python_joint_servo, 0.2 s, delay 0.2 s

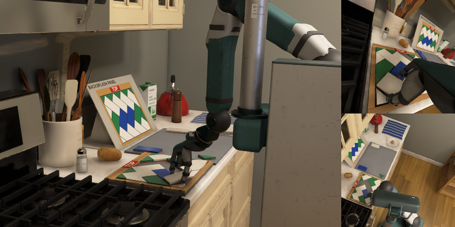R joints -70 52 128 -40 22, 192 435 46, -19 15 -97, 61 79 0, 33, tips 14 12 124, 15 75 125, 6 44 63. Torso joints 852. Base. Camera -1165 -19 540, 92 33 -20, 34 -94 3
arm.servo_j([-1.217, 0.915, 2.237, -0.699, 0.389])
arm.gripper.move(0.033)
arm.move_thumb(0.014, 0.012, 0.124)
arm.move_index(0.015, 0.075, 0.125)
arm.move_middle(0.006, 0.044, 0.063)
torso.move(0.852)
base.move(0.000, 0.000, 0.000)

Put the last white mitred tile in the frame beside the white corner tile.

arm.servo_j([-1.211, 0.935, 2.228, -0.710, 0.385])
arm.gripper.move(0.017)
arm.move_thumb(0.015, 0.021, 0.124)
arm.move_index(0.016, 0.068, 0.124)
